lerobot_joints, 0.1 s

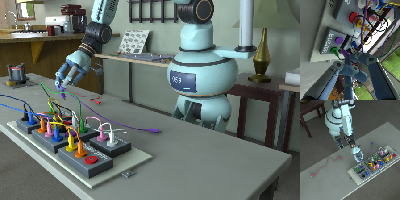R joints 18 38 116 -31 -26 16, 558 -138 843, 67 -1 -74, 74 1 67, 14, tips 0 28 102, 6 2 142, -10 0 144. Torso joints 271. Base. Camera 977 730 1068, -67 -68 -28, -71 70 -1
{"j1.pos": 17.8, "j2.pos": 38.5, "j3.pos": 115.9, "j4.pos": -30.5, "j5.pos": -26.5, "j6.pos": 15.7, "grip.pos": 10, "thumb_x.pos": 0.0, "thumb_y.pos": 28.2, "thumb_z.pos": 102.1, "index_x.pos": 6.0, "index_y.pos": 1.7, "index_z.pos": 141.9, "middle_x.pos": -10.5, "middle_y.pos": -0.5, "middle_z.pos": 144.4, "t1.pos": 270.7, "forward.pos": 0.0, "left.pos": 0.0, "turn_left.pos": 0.0}

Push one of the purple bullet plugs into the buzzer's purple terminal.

{"j1.pos": 17.6, "j2.pos": 44.2, "j3.pos": 112.3, "j4.pos": -28.0, "j5.pos": -30.5, "j6.pos": 14.4, "grip.pos": 11, "thumb_x.pos": 0.0, "thumb_y.pos": 28.1, "thumb_z.pos": 101.9, "index_x.pos": -13.3, "index_y.pos": -1.5, "index_z.pos": 128.7, "middle_x.pos": 6.1, "middle_y.pos": -1.9, "middle_z.pos": 136.0, "t1.pos": 270.7, "forward.pos": -0.2, "left.pos": -0.1, "turn_left.pos": 0.0}
